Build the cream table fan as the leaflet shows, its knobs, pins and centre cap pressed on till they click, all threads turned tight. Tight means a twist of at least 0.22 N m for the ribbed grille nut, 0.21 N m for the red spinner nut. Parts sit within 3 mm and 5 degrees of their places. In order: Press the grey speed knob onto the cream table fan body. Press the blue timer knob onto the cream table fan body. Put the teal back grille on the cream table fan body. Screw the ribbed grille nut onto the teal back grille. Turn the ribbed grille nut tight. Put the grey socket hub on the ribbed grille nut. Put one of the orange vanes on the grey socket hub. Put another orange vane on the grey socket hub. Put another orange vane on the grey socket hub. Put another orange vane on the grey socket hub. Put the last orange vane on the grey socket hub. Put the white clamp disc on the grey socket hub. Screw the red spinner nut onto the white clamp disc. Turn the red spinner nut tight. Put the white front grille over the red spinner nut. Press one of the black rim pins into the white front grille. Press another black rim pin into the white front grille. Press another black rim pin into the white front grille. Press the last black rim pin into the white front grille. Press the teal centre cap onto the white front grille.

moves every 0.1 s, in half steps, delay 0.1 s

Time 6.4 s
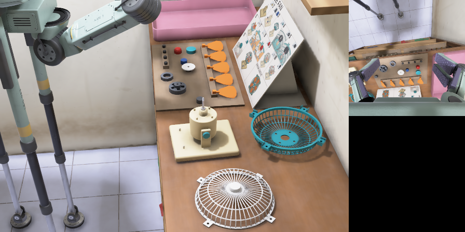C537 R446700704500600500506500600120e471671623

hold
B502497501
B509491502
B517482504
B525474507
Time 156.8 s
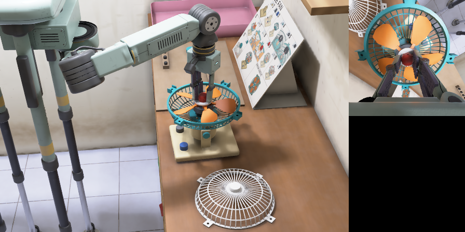C537 R517725579500600500418500557028e438677538

hold
hold
hold
R500500500500492500500
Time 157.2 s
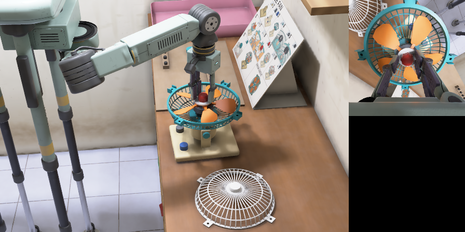C537 R517725579500600500418500557039e438677537

R500500500500454500500
R500500502500412500500
R500500502500394500500
R500500500500386500500
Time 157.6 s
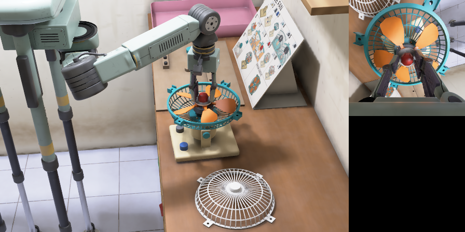C537 R517724580500600500400500505039e440683535

R500500500500388500500e512520496
R500500502500390500500e502506498
R500500502500388500500e500500500
R500500502500386500500e498494502
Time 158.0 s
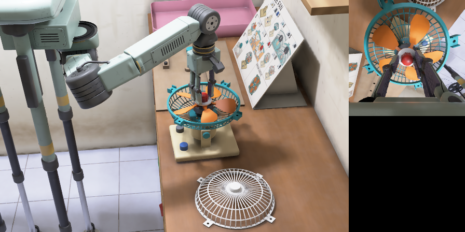C537 R517724580500600500430500429039e442686535

R500500500500388500500e500500500
R498500500500388500500e498498500
R498500500500390500500e500504498
R498500500500386500500e496496500
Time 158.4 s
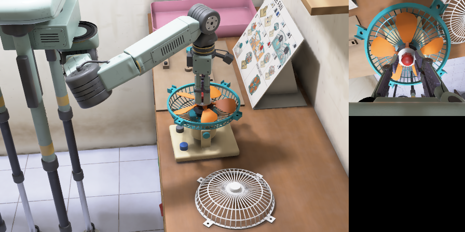C537 R516724580500600500507500400039e442686535

R500500500500386500500e500504498
R498500500500388500500e498500500
R498500500500388500500e500502500
R498500500500386500500e496496500
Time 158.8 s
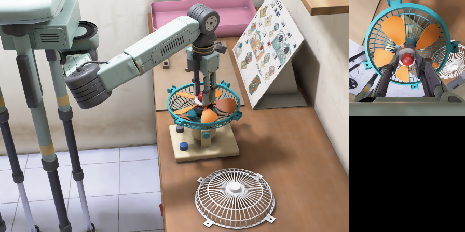C537 R516724580500600500579500439039e441686535

R500500500500386500500e500504498
R500500498500390500500e500500500
R500500498500390500500e500496502
R500500498500388500500e498498500
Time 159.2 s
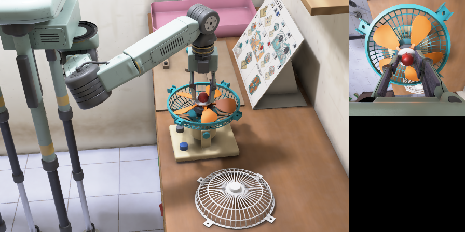C537 R516724580500600500598500519039e441686535

R500500500500388500500e500502500
R500500498500390500500e502504500
R500500498500390500500e498494502
R502500500500388500500e504502500
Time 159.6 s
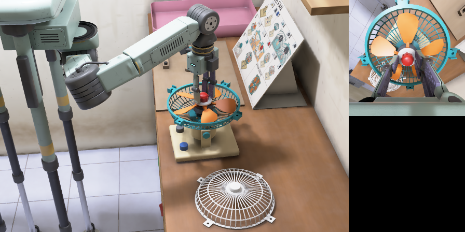C537 R516724579500600500551500586039e441686535

R502500500500386500500e502500500
R502500500500398500461e500504498
R500500498500436500500
hold
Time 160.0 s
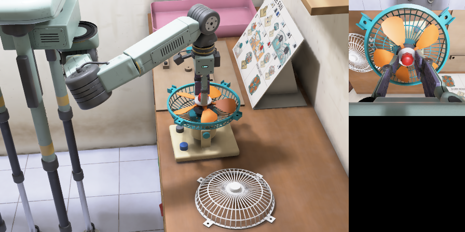C537 R516724579500600500483500599035e442688534

hold
R500500500
hold
hold
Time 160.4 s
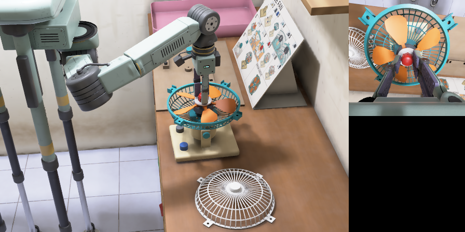C537 R516724579500600500482500598029e442688534

hold
R500500500500508500500
R500500500500546500500
R500500500500588500500e480458510
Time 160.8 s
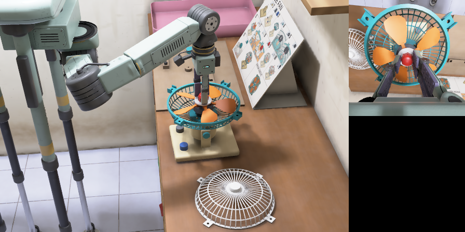C537 R516724579500600500496500600028e441686534

R498500500500608500500
R500500500500612500500
R500500502500612500500e494482506
R500500502500612500500e502502500
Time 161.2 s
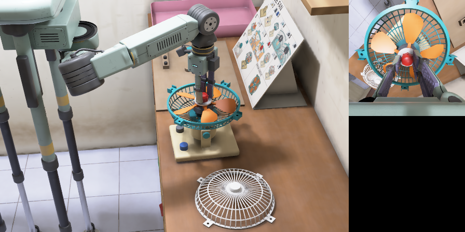C537 R516725580500600500571500570028e437678537

R500500502500614500500e500498502
R500500500500610502500e502502500
R500500500500610502500e502496502
R500500500500612502500e502498500
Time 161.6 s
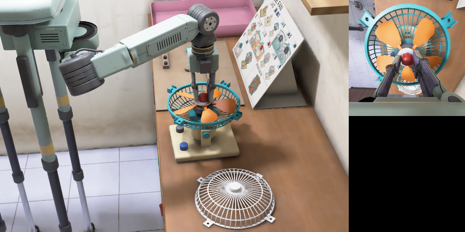C537 R516725580500600500600500494028e437678537

R500500502500614502500e502500500
R500500500500612502500e502498502
R500500500500614502500e504502500
R500500500500612502500e504504498
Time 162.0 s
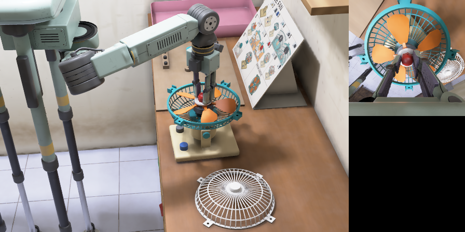C537 R516725580501600500561499420028e438678537

R500500500500612502500e504502500
R500500500500614500500e504504500
R500500500502614500500e500498502
R500500500502612500500e502502500
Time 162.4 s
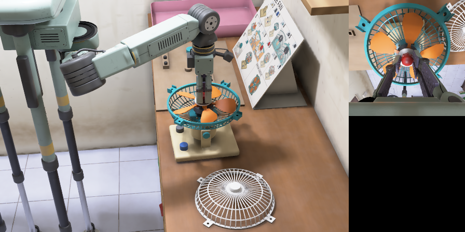C537 R517725580500600500481500402028e438678537

R500500500502612500500e500500500
R500500500502612500500e500504498
R500500500502612500500e500504498
R500500500502614500500e498500500
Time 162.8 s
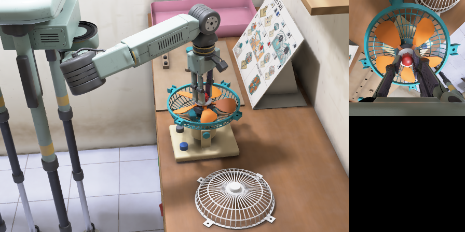C537 R517725580500600499414500449028e438678537

R500500500502612500500e500504498
R498500500500612500500e496500498
R498500500500612500500e498504498
R498500500500604500500e494494502
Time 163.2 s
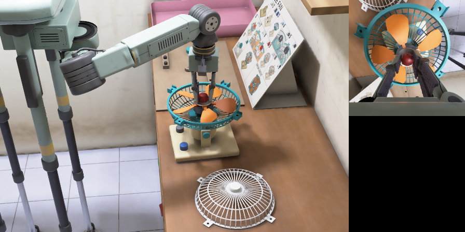C537 R517725579500600500405500531028e438678537

R500500500500564500500
R500500500500524500500
hold
hold
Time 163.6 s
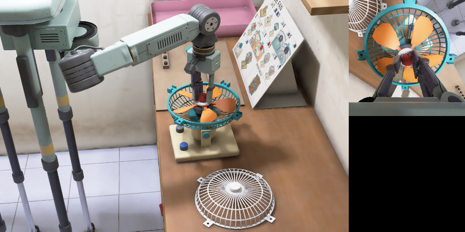C537 R517725579500600500418500557028e437677538

R500500500500500500510
hold
hold
hold
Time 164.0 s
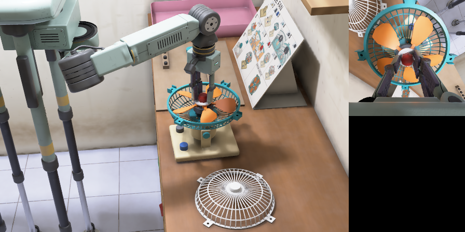C537 R516725579500600500418500557039e437677538

R500500500500492500500
R500500502500452500500
R500500502500410500500
R502500500500390500500
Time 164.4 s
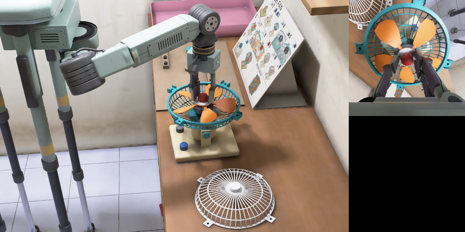C537 R516725580500600500403500526038e439680536

R502500500500388500500
R500500502500390500500e510522494
R500500502500390500500e506514496
R498500500500390500500e500500500
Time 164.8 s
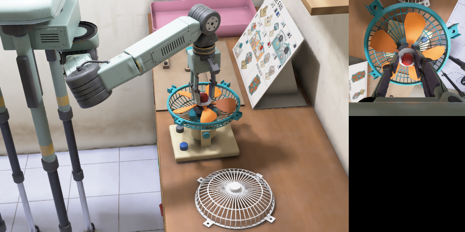C537 R517724580500600500417500444039e442687535

R500502502500390500500e498498500
R500500502500388500500e498496500
R498500500500386500500e500504498
R498500500500390500500e498500500
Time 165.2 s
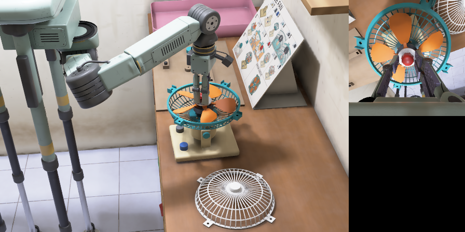C537 R516725580500600500487500401039e442687535

R498500500500390500500e496494502
R498500500500390500500e498500500
R498500500500388500500e500500500
R500500500500388500500e500504498
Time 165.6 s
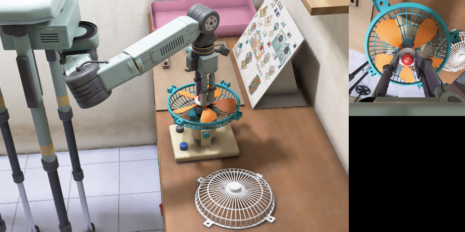C537 R516725580500600500565500424039e441686535

R500500498500388500500e496496500
R500500498500386500500e500506498
R498500500500386500500e498500500
R500500500500386500500e500500500
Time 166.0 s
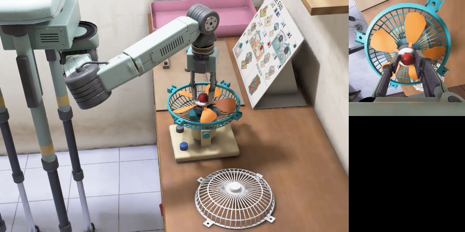C537 R516725580500600500600500498039e441687534

R500500498500386500500e500494502
R500500498500390500500e504504500
R500500498500390500500e500500500
R500500500500388500500e498498500
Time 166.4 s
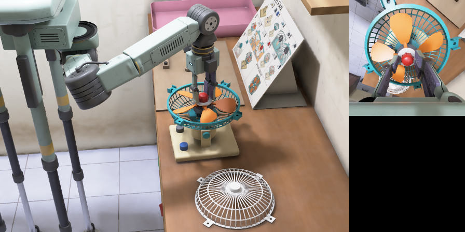C537 R516725580500600500568500573038e441687534

R500500500500386500500e498498500
R502500500500388500500
R502500498500396500461e504504500
R502502500500436500500e492486502
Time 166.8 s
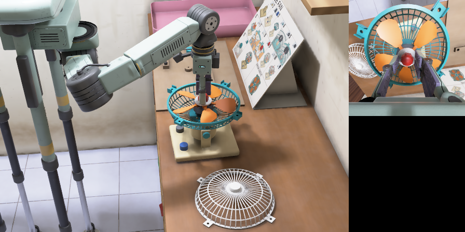C537 R516725579500600500492500600037e442688534

hold
R500500500
R500500500500500500500
hold
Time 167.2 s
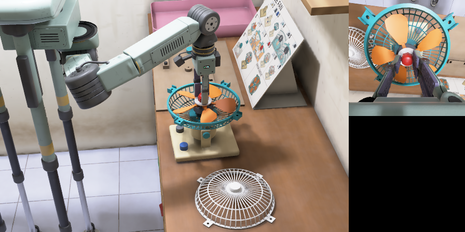C537 R516725579500600500482500598029e441686534

hold
hold
R500500500500508500500
R498500500500548500500
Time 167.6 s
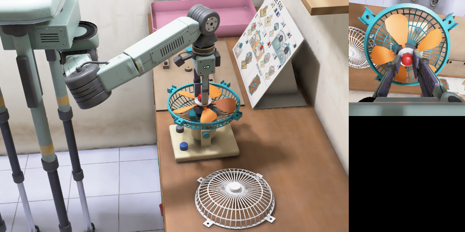C537 R516725579500600500484500599028e441686535

R498500500500590500500
R498500502500610500500e478452514
R498500502500614500500e486466512
R498500502500614500500e492482506
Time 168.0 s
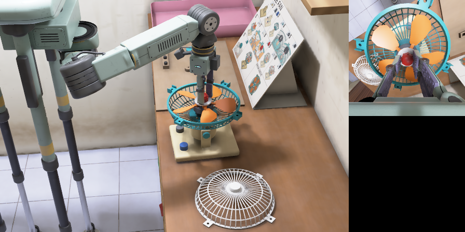C537 R516725579500600500555500583028e438679537

R498500502500616500500e500498500
R500500502500614500500e502506498
R500500502500612500500e502502500
R500500502500612500500e502504498
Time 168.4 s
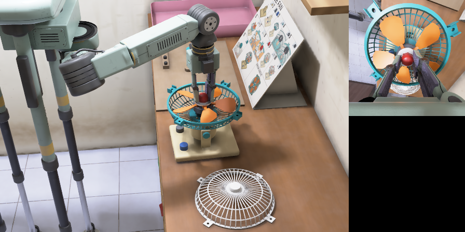C537 R516725580500600500599500512028e438678537

R500500502500614500500e498494502
R500500502500614500500e500500500
R500500502500612500500e500500500
R500500502500614500500e500500500
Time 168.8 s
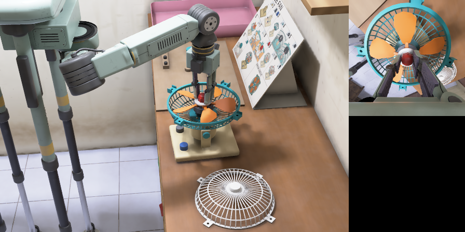C537 R516725580500600500575500434028e438678537

R500500500500614500500e502502500
R502500500500612500500e498494502
R502500500500612500500e500502498
R500500500500616500500e500498500
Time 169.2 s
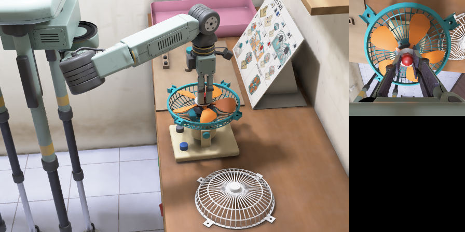C537 R516725580500600500498500400028e438678537

R500500500500614500500e500500500
R500500500500614500500e500502500
R500500500500610500500e500500500
R500500500500582500500
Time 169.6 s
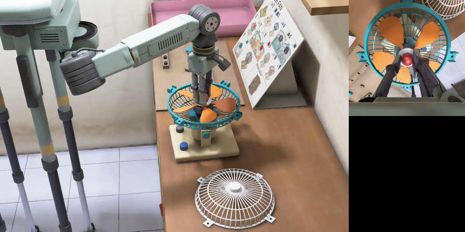C537 R517725580500600500425500434028e438678537

R500500500500556500500e500500500
R500500500500546500500e506516494
R500500500500538500500
R500500500500524500500
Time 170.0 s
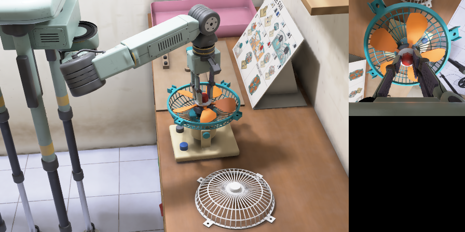C537 R517725580500600500407500464028e438679537

hold
R500500500500504502500
hold
R500500500500504502511
hold
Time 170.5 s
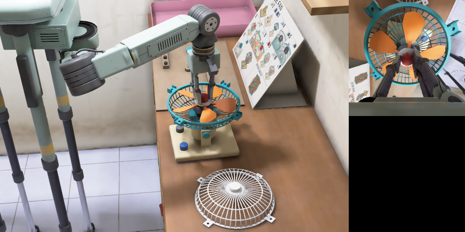C537 R517725580501600500405501468028e438678537

hold
hold
hold
hold
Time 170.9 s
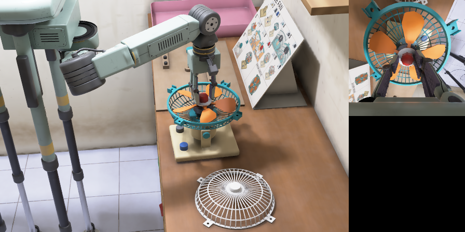C537 R517725580500600500405500469039e438678537

R500476498
R502452494500500500505e502488506
R506446476500502500500e506500502
R514456454500504500500e504504500
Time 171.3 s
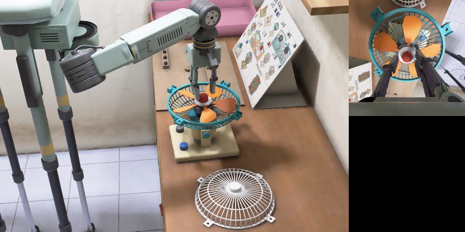C537 R517717577500600500405500470044e439677538

R522482424500508500500e498508496
R528504400500512500500
R534526386500514500500
R534544386498514500500
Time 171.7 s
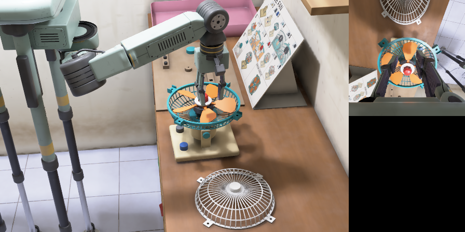C537 R523716558500600501403500477044e439680536

R534558386498514500500
R532564388498514498500
R530572394498512498500
R530580400498512498500
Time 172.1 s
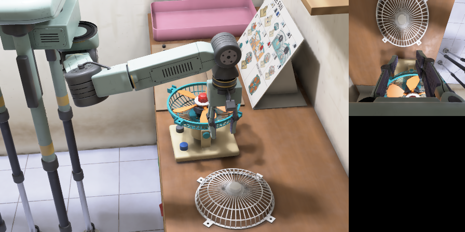C537 R530729533500600501401500487044e442688534

R528586410498510498500
R522586426498508500500
R514572454496506500500
R508556476496504498500
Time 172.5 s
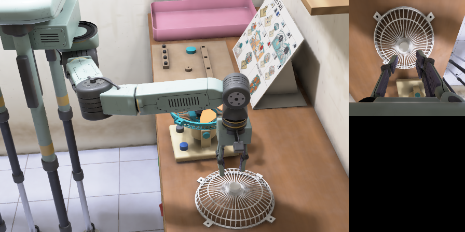C537 R534747518499600501400499494044e446697533

R504530492
hold
hold
R500500500500500500500
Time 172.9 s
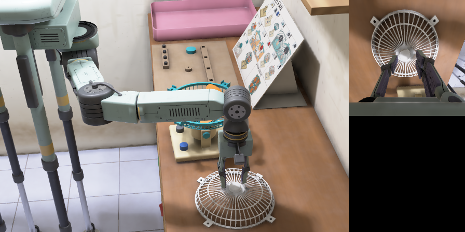C537 R535751516500600500400500494044e446699533

hold
R502500500
R506502498
R510506496
R508512496
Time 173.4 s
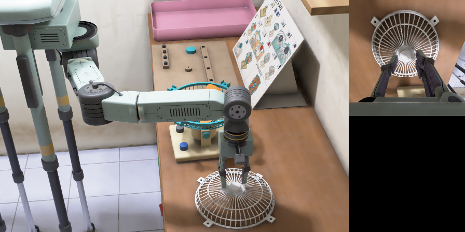C537 R535751516500600500400500494044e447699533

R504516498
R500516500
R500514500
R500512498
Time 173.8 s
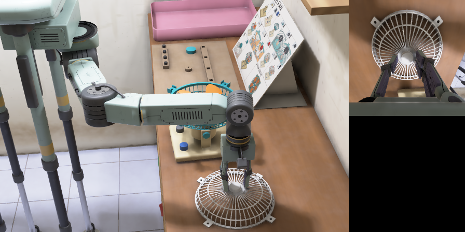C537 R536754516500600500400500494044e448701533

R500508500
R500504500
hold
R500500500500500500460
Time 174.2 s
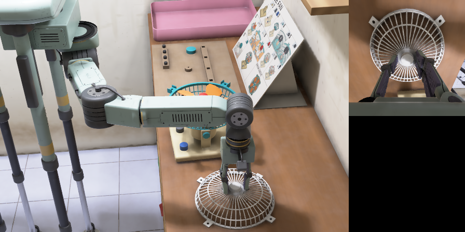C537 R536756516500600500400500494044e448701533

R500500500500500500460
R500500500500500500460
R500500500500500500460
hold
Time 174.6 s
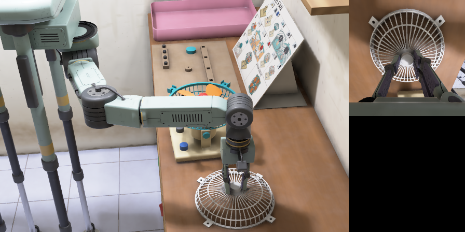C537 R536756516500600500400500494030e448701533

hold
hold
hold
hold
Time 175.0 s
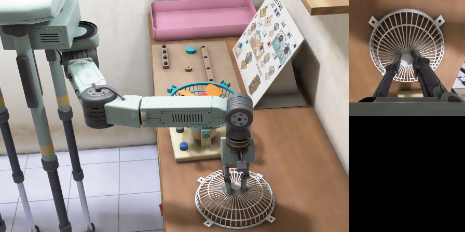C537 R536756516500600500400500494029e448701533

hold
R500474500
R500444500
R500410500
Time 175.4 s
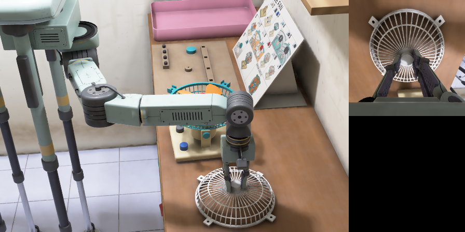C537 R536750516500600500400500494029e448698533

R500386500
R498376506
R496374514
R490382534
